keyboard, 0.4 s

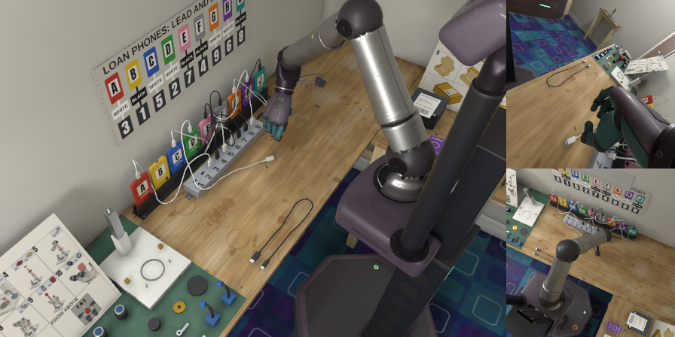R 88 1014 999, 0 100 0, -34 0 -94, 11, tips 17 28 106, 18 65 108, 7 44 74, -10 41 66, -22 39 59. Base. Camera 1168, 0 76 65, 100 0 0

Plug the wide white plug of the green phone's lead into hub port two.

> a20 f34 w16 q16 l3 z3 thumb 0 -1 0 index 0 1 0
